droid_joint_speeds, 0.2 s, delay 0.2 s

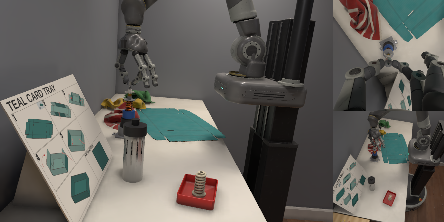R joints 5 15 7 117 -17 56 -160, 518 5 237, 0 0 -100, -85 53 0, 18, tips 0 -22 175, 30 95 176, 0 19 177, -30 95 176. Torso joints 879. Camera 456 1182 405, -8 -97 -24, -100 6 8

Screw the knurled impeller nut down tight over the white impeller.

[0.00, 0.03, 0.00, 0.01, 0.01, -0.05, 0.02, 0.98, 0.000, 0.000, 0.000, 0.000, 0.000, 0.000, 0.000, 0.000, 0.000, 0.000, 0.000, 0.000, 0.000]
